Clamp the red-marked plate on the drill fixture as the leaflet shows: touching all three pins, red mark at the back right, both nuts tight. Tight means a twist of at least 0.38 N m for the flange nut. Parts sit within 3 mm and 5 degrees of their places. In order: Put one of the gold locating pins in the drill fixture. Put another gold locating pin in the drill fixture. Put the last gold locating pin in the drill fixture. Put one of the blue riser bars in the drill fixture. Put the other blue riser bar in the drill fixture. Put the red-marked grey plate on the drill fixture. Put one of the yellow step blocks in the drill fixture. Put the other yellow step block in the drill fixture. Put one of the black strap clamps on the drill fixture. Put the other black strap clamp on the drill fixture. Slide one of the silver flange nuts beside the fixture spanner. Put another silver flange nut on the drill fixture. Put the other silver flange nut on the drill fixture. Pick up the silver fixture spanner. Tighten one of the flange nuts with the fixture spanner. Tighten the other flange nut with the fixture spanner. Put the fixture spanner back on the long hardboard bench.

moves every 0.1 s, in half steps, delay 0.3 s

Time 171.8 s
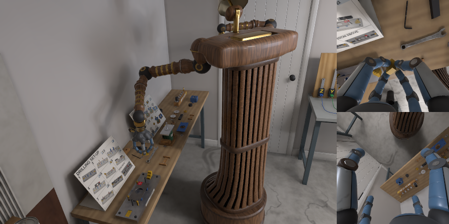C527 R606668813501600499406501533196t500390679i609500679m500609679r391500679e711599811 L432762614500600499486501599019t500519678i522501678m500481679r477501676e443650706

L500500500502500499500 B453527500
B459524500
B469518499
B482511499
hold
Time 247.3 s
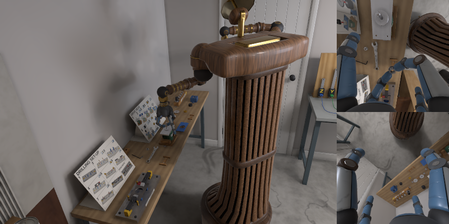C527 R604667774500600500406500533196t500390679i609500679m500609679r391500679e708599773 L472739658500600500586500551016t500518663i621500675m499482663r378500674e545678729

L458518405e374474479
L462538409e383462479
L466550412e408498462
L468554413e429532446
L470556412
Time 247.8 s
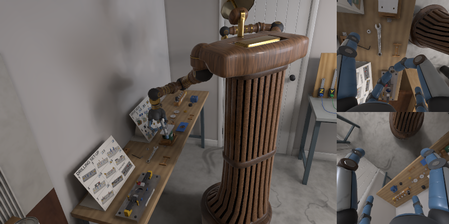C527 R604667773500600500406500533196t500390679i609500679m500609679r391500679e708599772 L459735631501600501586499551016t500518663i621500675m499482663r378500674e501679720

L470556412498498501500
L471556414
L471556414
L471556414
L469556415e461528433
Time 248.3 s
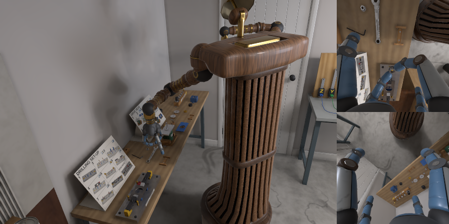C527 R604667773500600500406500533196t500390679i609500679m500609679r391500679e708599772 L451749610501600501586498552016t500518663i621500675m499482663r378500674e485687705

L469556415497498504500
L469554415
L469554415
L473554422499500503500
L479552437e482516444
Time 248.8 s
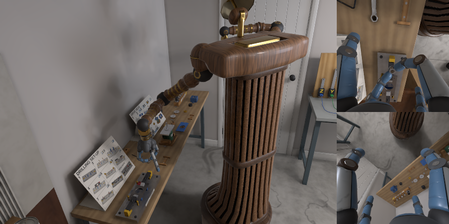C527 R604667773500600500406500533196t500390679i609500679m500609679r391500679e708599772 L442766584501600501585499553016t500518663i621500675m499482663r378500674e470698679

L487542457
L494520480
hold
hold
L502498499
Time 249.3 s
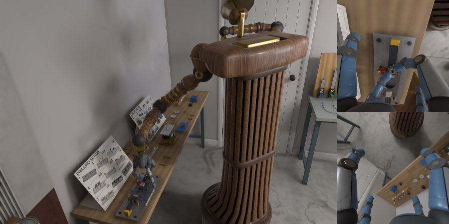C527 R604667773500600500406500533196t500390679i609500679m500609679r391500679e708599773 L436779567501600501585499553016t500518663i621500675m499482663r378500674e466702665

hold
hold
hold
hold
L504498500
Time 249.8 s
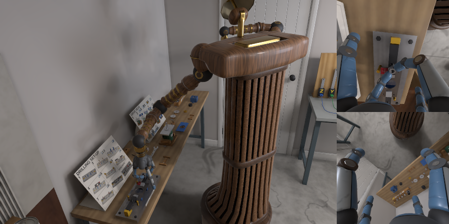C527 R604667773500600500406501533196t500390679i609500679m500609679r391500679e708599773 L436779567500600500585500553016t500518663i621500675m499482663r378500674e466702665

hold
hold
L502506499
L502510499
L502510499
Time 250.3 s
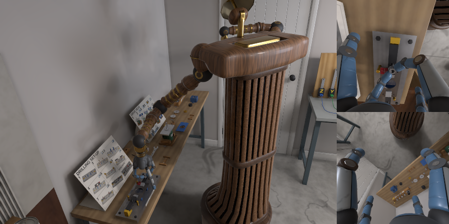C527 R604667773501600500406501533196t500390679i609500679m500609679r391500679e708599773 L436779567500600500585500553016t500518663i621500675m499482663r378500674e466703665

L502506499
L502504499
L504502498500502500500
L504500498500514500500m501506496r501500501
L504500500500530500500
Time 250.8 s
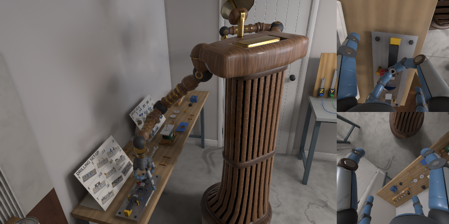C527 R604667773501600500406501533196t500390679i609500679m500609679r391500679e708599773 L436782567500600500585500553016t500517662i621500675m499482663r378500674e467703665

L503500501500536500500e520518499
L503500501500538500500
L503500501500538500500m502506496r500500499
L504500500500536500500
L504500500503522501500
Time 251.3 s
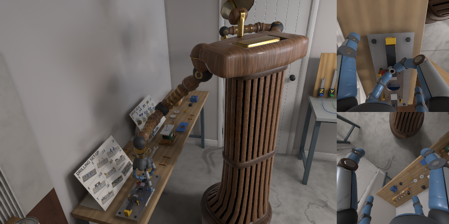C527 R604667773501600500406501533196t500390679i609500679m500609679r391500679e708599773 L436782567500600500594500533016t500517662i621500675m499482663r378500675e471708664

L504500500503508501500
Lt500498499
Lr501500501
L502498499
hold
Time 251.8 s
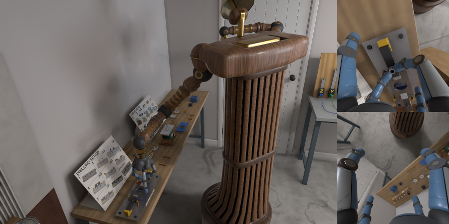C527 R604667773501600500406501533196t500390679i609500679m500609679r391500679e708599773 L436782567500600500599500512016t500517662i621500675m499481663r378500674e474711663

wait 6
Lm502507496
Lt500499499m501503498
L504500500t500501500m500499500
hold
L504500498500498500500t500502500m500498500
Lt500503500m500498500
L502500499t500504500m500496500
Lt500506500i511500493m500495500r489500493
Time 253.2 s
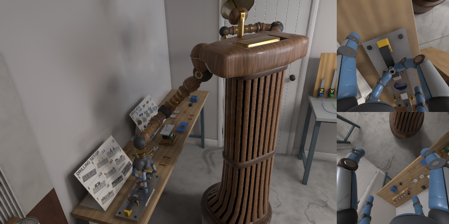C527 R604667773501600500406501533196t500390679i609500679m500609679r391500679e708599773 L436782567500600500599500512018t500518662i621500675m499480663r379500675e474711663

Li516500490m501496500r483500490
Li516500489r484500490
L501490502t500502501i514500490m501498500r486500490
L501468511500498500500i510500492r491500492
L501454529500494500500t500501500i507500494r493500494
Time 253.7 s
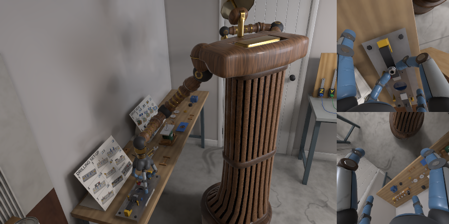C527 R604667773501600500406500533196t500390679i609500679m500609679r391500679e708599773 L436782567500600500599500513030t500525662i635500667m500475663r365500666e474711663

L498466562500484500500i504500497r496500496e507474562
L496484592500478500500e517468586
L495496604499476498500i501500499e527468592
L497502603501476497500e532466587
L497504603502476499500r499500500e533462582
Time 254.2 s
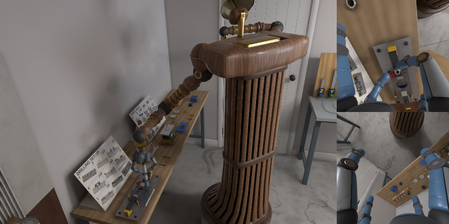C527 R604667773501600500406501533196t500390679i609500679m500609679r391500679e708599773 L435775577499600500598501521032t500526663i646500658m500474663r355500658e475708670

L496504601502476499500e535458581
L494502602502476499500e535456576
L494502602502476499500e538454573
L495504604502476499500e539454567
L495504604502476499500e540452565
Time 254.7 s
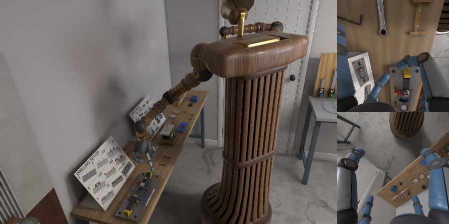C527 R604667773501600500406501533196t500390679i609500679m500609679r391500679e708599773 L433776610499600500589501546032t500526663i646500658m500474663r353500657e485695699

L496502601499476498500e540452560
L496502601499476498500e542452555
L496502601502476499500e541452549
L496502601502478499500e538454543
L494504602500478500500e539456541
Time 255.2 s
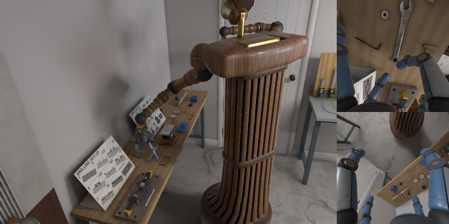C527 R604667773501600500406501533196t500390679i609500679m500609679r391500679e708599773 L432777636500600499577500564032t500526663i646500658m500474663r354500658e494685713

L494504598500478500500e536458535
L497502585500480500500
L496502563501484502500
L498500530
hold
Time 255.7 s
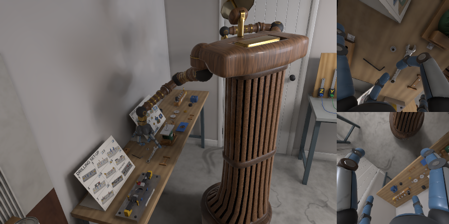C527 R604667774500600500406500533196t500390679i609500679m500609679r391500679e708599772 L430778666500600499559500581032t500526663i646500658m500474663r354500658e506670726

L499498498502500499500
L499500498
hold
hold
L501522497
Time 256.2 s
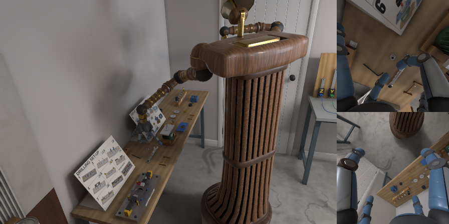C527 R604667773500600500406500533196t500390679i609500679m500609679r391500679e708599772 L430778671500600500556500583032t500526663i646500658m500474663r354500658e508669727

L502546495
L502562495500498500500e494530485
L500566496e494530483
L501558497e496530484
L501544497
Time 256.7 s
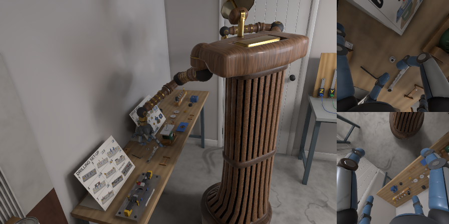C527 R604667774500600500406500533196t500390679i609500679m500609679r391500679e708599772 L430785670500600500555500583032t500526663i646500657m500474663r354500658e508672726

L502530499
L501522497
L499514498
L499508498
hold
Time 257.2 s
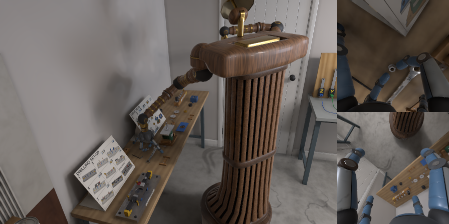C527 R604667773500600500406500533196t500390679i609500679m500609679r391500679e708599772 L430798670500600500555500584032t500526663i646500657m500474663r354500658e506679722

hold
Lt500498500m500503500
Lt500495500m500505500
hold
Lt500496500m500505500
Lt500496500m500505500
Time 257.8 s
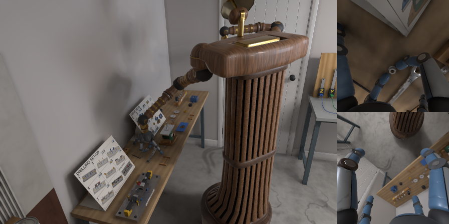C527 R604667773500600500406500533196t500390679i609500679m500609679r391500679e708599772 L430800670500600500555500584030t500525662i646500657m500475663r354500658e506681721

Lt500496500
Lt500496500m500504500
Lt500496500m500504500
Lt500499499i499500501m500502498r501500500
Lt500498497i494500505m500505496r504500504
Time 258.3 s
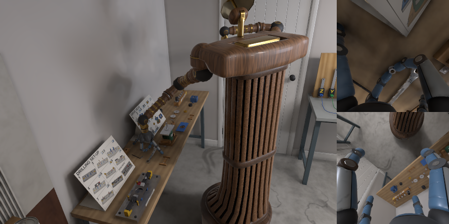C527 R604667773500600500406500533196t500390679i609500679m500609679r391500679e708599772 L430800670500600500555500583016t500518662i646500657m500482663r354500658e506681721

L501502497i492500506r508500506
Lt500496498i492500506m500506497r507500506
Li492500506r507500506
Li492500505r508500506
Li492500505r506500504
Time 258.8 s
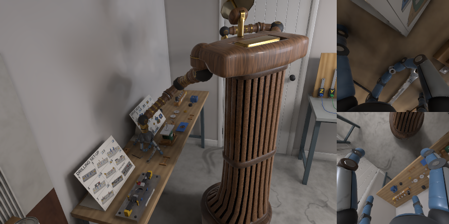C527 R604667773500600500406500533196t500390679i609500679m500609679r391500679e708599772 L430800670500600500555500583016t500518662i639500663m500482662r361500663e506681721

L499498498i492500505m500506496
L499488498i494500504r506500504
L500474496i495500504r508500505
L503454487i495500503r507500505
L504438473i495500503r506500504
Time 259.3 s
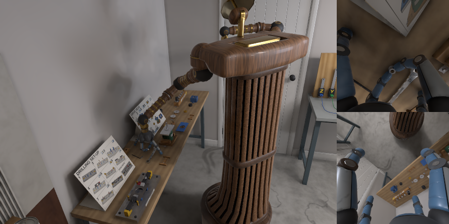C527 R604667773500600500406500533196t500390679i609500679m500609679r391500679e708599772 L430798670500600500555500583016t500517663i631500668m500482663r367500668e506680722

L510442441500502500500i494500504r504500502e486484503
L513456412500504500500r501500500e472500490
L514466396502504499500i495500503r501500500e465514480
L516474392501504497500m501507496r503500501e463522472
L516476392499504498500e460524467
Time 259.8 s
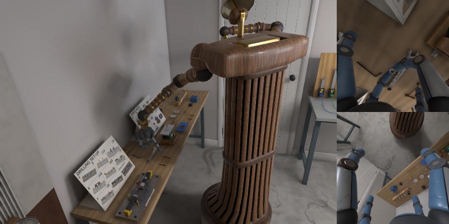C527 R604667774500600500406500533196t500390679i609500679m500609679r391500679e708599772 L432784658499600500556500583016t500517663i624500673m499482663r375500673e504676723

L516476392500504500500e458526463
L516476392500504500500e454528459
L516476392500504500500e454530454
L517476394499504498500e454530450
L516474392500504500500e452528446
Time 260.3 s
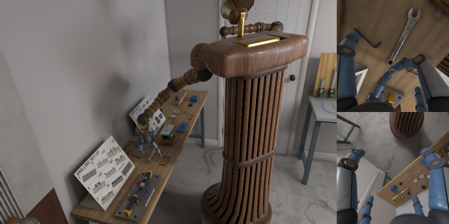C527 R604667773500600500406500533196t500390679i609500679m500609679r391500679e708599772 L437778632500600501560500580015t500517663i621500674m500482664r378500674e495682715

L516476392500504500500e451528440
L512478392500504500500e452528433
L505484392500504500500e450528425
L498490391500504500500e451528418
L485498393500504500500e451524415
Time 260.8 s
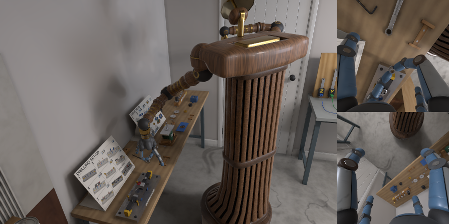C527 R604667773500600500406500533196t500390679i609500679m500609679r391500679e708599772 L441771602500600501563500578015t500517663i621500674m500482664r378500674e481690699

L477504395498504501500e454518411
L471510396498504501500e458514409
L465512397498504501500e461508408
L463514398499504503500e464504408
L464514399497504504500e468500408
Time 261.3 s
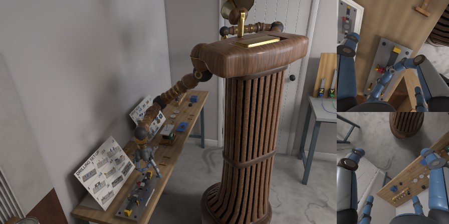C527 R604667773500600500406500533196t500390679i609500679m500609679r391500679e708599772 L438770572501600501566499575015t500517663i621500674m500482664r378500674e466697674

L465512399497504504500e470496407
L463510398497504504500e473490404
L464512399499504503500e478486401
L466514403499506503500e483484403
L470518416497504504500m502507495r501500501e490488420
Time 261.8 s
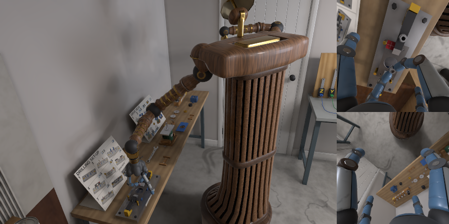C527 R604667773500600500406500533196t500390679i609500679m500609679r391500679e708599773 L428774544501600501569498572015t500517663i621500674m500482664r378500674e456698645

L476518436497502504500e497492438
L485510467e500496470
hold
hold
hold
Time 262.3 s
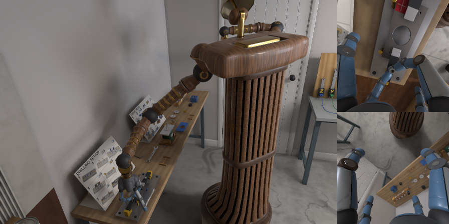C527 R604667773500600500406500533196t500390679i609500679m500609679r391500679e708599773 L420779521501600502572498569016t500517663i621500674m501482664r379500675e452694617

hold
L501498497498500501500
hold
L502500499
L504504498
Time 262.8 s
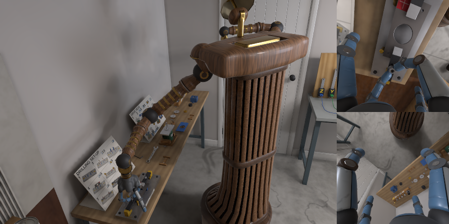C527 R604667773501600500406501533196t500390679i609500679m500609679r391500679e708599773 L420779521500600500572500569016t500517663i621500674m501482664r379500675e452694618

L504510495
L503510496
L502506499
L502502499
L502502499501504502500m499505496
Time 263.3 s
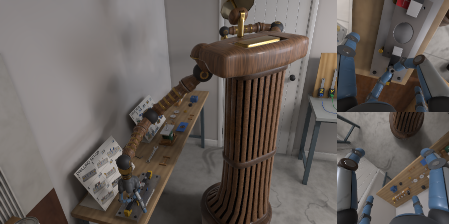C527 R604667773501600500406501533196t500390679i609500679m500609679r391500679e708599773 L420781521500600500572500569016t500517663i621500674m501482664r379500675e452695618

L500500500501516502500m498505497
L500500500500528500500
L502502499500536500500m500505497
L502502499500538500500e505508497
L502502499500538500500
